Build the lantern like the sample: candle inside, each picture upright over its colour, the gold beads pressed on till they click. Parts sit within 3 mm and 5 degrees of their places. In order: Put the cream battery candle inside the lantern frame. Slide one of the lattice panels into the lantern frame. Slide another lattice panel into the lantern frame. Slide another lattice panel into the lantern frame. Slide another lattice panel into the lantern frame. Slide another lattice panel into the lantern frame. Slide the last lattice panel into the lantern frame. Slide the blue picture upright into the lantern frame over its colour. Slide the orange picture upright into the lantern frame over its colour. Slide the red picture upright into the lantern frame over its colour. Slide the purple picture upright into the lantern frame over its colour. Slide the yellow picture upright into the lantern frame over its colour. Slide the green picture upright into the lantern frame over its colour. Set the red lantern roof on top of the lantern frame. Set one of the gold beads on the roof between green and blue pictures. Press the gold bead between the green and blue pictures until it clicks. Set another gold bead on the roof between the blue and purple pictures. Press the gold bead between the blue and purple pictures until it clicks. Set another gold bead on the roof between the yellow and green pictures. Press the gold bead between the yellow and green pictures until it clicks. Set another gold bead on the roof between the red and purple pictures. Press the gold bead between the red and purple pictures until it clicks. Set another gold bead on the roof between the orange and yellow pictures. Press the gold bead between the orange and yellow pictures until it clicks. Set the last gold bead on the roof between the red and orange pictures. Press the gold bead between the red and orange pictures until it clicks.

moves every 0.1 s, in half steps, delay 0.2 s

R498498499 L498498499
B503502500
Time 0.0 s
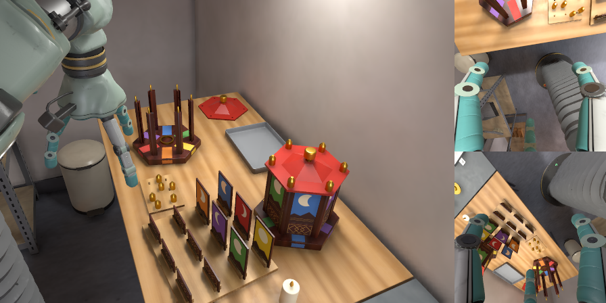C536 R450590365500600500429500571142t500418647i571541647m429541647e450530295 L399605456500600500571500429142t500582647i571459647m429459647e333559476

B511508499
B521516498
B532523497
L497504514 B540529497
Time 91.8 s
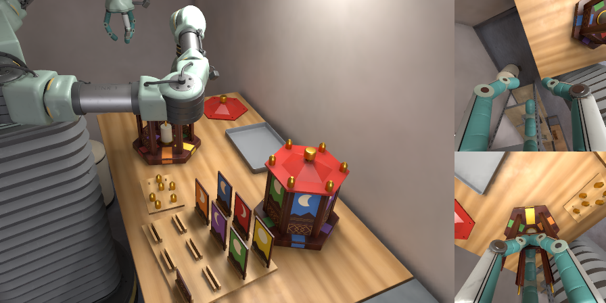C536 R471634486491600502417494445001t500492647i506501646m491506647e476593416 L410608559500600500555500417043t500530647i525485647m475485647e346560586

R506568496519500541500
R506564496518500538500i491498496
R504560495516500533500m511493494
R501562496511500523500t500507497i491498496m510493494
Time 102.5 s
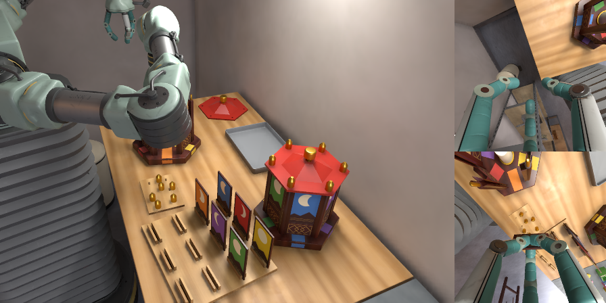C536 R460619457501600496582497443000t500493646i506502646m491506646e474577393 L410607559500600500555500417043t500530647i525485647m475485647e346560586

R479486588500476500500
R487508555500484500500
R492522527
R497524508
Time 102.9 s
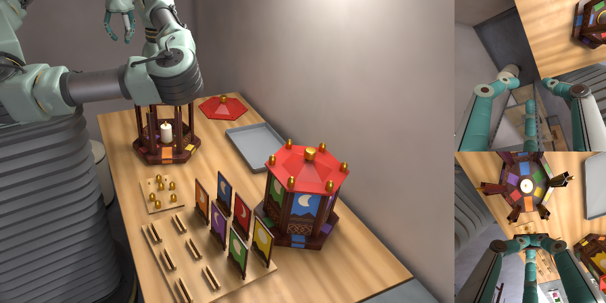C536 R456616474502600496590497456000t500493646i506502646m491506646e475572411 L410608560500600500555500417043t500530647i525485647m475485647e346560586

R498520499
hold
hold
hold
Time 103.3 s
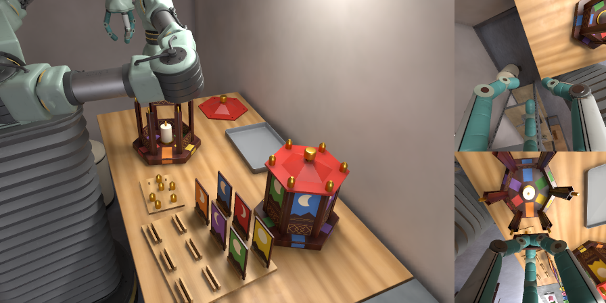C536 R456620475501600496591497458000t500493646i506502646m491506646e475575412 L410608559500600500555500417043t500530647i525485647m475485647e346560586

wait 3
R498500495
hold
hold
R499498497
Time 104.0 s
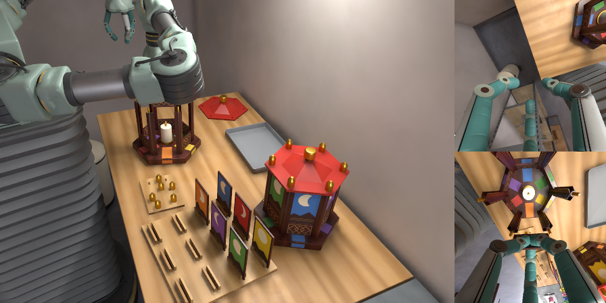C536 R456620475501600496590497458000t500493646i506502646m491506646e475575412 L410608559500600500555500417043t500530647i525485647m475485647e346560586

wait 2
R498506499500498500500
R496514501
R496520501
R496522501500498500500
